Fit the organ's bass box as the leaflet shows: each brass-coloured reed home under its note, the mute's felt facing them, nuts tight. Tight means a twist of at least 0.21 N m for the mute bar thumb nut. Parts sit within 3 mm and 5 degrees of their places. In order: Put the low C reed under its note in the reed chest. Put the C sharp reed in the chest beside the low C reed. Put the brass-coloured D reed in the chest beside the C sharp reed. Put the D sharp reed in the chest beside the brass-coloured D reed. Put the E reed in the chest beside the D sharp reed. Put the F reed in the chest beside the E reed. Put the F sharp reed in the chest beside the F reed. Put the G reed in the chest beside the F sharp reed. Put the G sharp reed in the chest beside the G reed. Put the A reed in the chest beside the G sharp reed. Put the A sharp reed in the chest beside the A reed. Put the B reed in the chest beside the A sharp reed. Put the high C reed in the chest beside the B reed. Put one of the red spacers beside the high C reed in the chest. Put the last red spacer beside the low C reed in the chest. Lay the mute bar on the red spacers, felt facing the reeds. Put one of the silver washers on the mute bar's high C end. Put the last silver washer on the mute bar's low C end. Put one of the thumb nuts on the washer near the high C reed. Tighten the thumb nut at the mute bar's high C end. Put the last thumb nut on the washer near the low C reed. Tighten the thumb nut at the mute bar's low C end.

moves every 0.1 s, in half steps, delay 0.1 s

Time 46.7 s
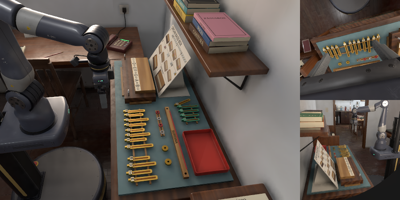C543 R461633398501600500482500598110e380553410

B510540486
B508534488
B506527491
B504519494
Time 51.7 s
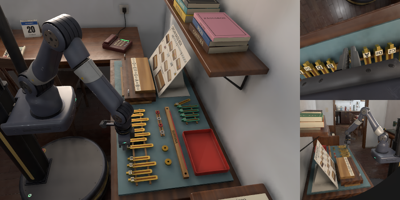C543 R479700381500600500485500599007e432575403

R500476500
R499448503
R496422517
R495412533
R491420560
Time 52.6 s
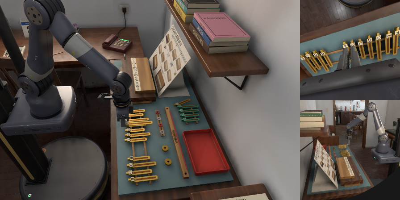C543 R476677402500600500484500599007e415562420

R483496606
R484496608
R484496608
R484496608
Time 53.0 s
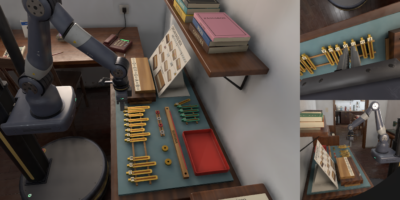C543 R473676426500600500484500599007e411560428

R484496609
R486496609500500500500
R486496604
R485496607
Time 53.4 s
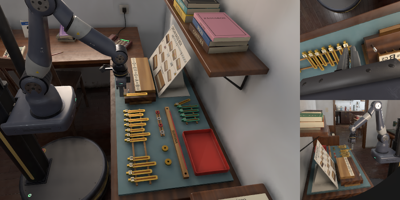C543 R469675450500600499484501599003e409559437

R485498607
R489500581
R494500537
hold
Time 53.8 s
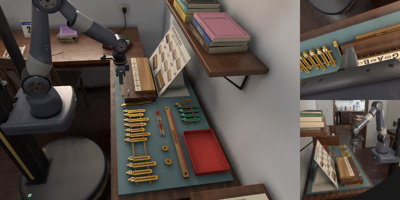C543 R467675469500600499484501599000e409560443

hold
R502502480500502500532
R503506457
R505512437500504500500
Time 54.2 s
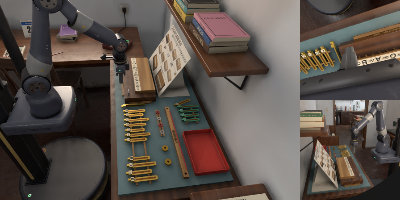C543 R467675466500600499485501599004e409560441

R508522422502506499500
R507540431
R504554450500502500500
R501550473
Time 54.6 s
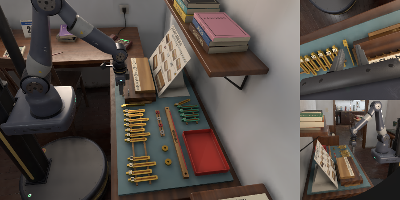C543 R469682452500600500488500599032e415562437

R500538489
R499520498
hold
hold
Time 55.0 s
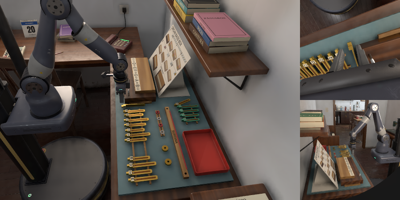C543 R469689450500600500489500599032e419564438

R504508498500500500487
R507518497
R507522497
R504526498
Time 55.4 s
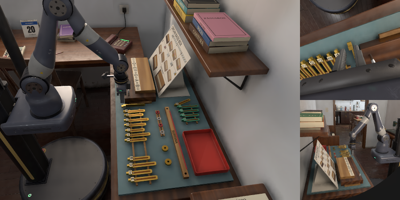C543 R470692449500600500489500599019e422566438

R502532499
R499536498
R499526498
R499516498
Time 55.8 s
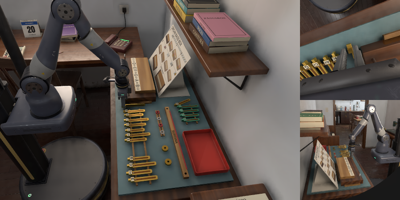C543 R471699449500600500489500599019e428569439

hold
hold
R500498500499502498481
hold
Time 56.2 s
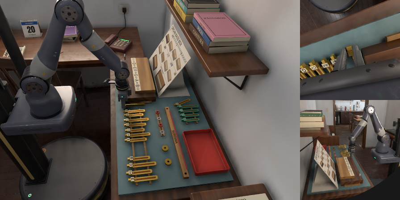C543 R471700449500600500489500599019e428569440

hold
hold
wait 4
R498500496
hold
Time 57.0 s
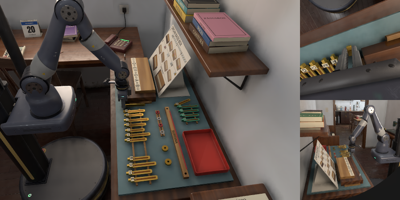C543 R471700449500600499489501599012e428569440

hold
hold
R491488495498498501500
R483478490494498501500
R475482487486496497500
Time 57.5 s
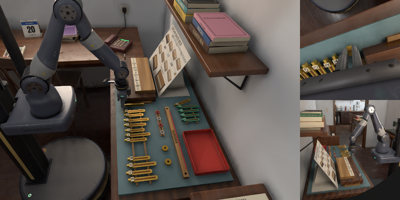C543 R469698448500600497489503599012e426568439

R468492486474492496500
R475498487467494495500
R487500490465498494500
R495502493465500494500
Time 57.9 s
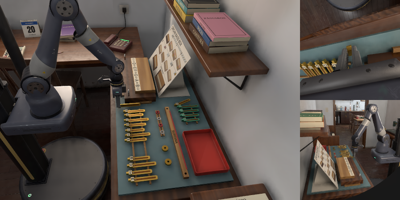C543 R464697446504597475486525596012e423567445

R498502494463500494500
R498502496465500495500
R498502496469500494500
R498502496476498495500
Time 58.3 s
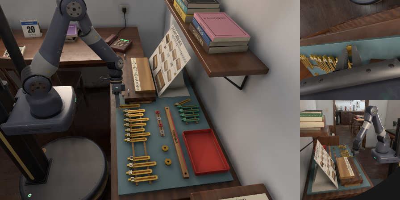C543 R464698445507587450487550586012e426572455

R499502498483498496500
R499504498488500498500
R497506499493500499500
R497504499
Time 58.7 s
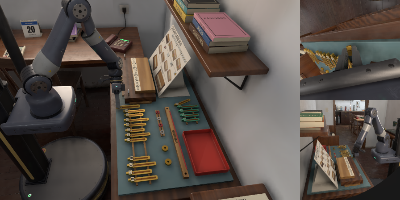C543 R463699445509581442488559580012e428575460

hold
hold
R499500498500500500510
R499500498500500500506
hold
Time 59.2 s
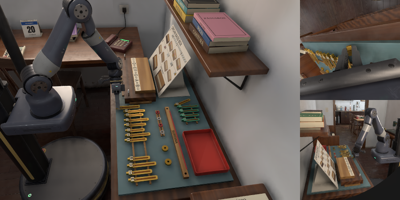C543 R463700445509581442488559580020e428576460

hold
R499498503
R499498507
R497498508
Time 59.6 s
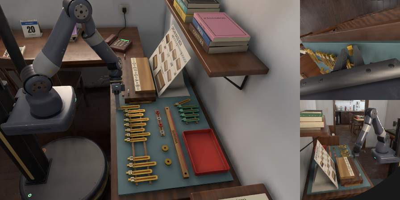C543 R463700445509581442488559580018e428576460

R497498508
R499494507502500499500
R499488507506500499500
R496482502514500503500
